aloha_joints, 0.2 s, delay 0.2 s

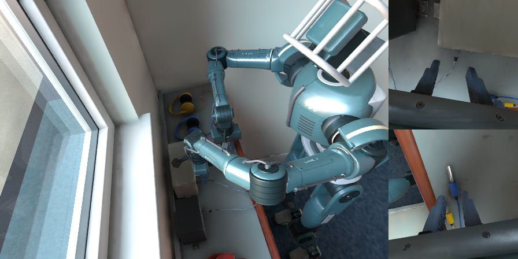R joints 88 31 -96 116 85 -85 -5, 374 -77 50, 1 0 -100, 100 0 1, 25. L joints 107 16 -115 85 109 -72 57, 492 46 86, 0 -1 -100, -10 -99 1, 44. Torso joints 479. Base. Camera 477 626 986, 1 -67 -74, -97 16 -16
[1.866, 0.274, -2.005, 1.480, 1.906, -1.252, 0.988, 0.40, 1.542, 0.542, -1.674, 2.017, 1.489, -1.477, -0.088, 0.23, 0.479, 0.000, 0.000, 0.000]

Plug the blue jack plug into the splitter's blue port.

[1.930, 0.400, -1.979, 1.766, 1.868, -1.255, 0.624, 0.40, 1.479, 0.530, -1.723, 1.990, 1.406, -1.424, -0.091, 0.23, 0.479, 0.000, 0.000, 0.000]
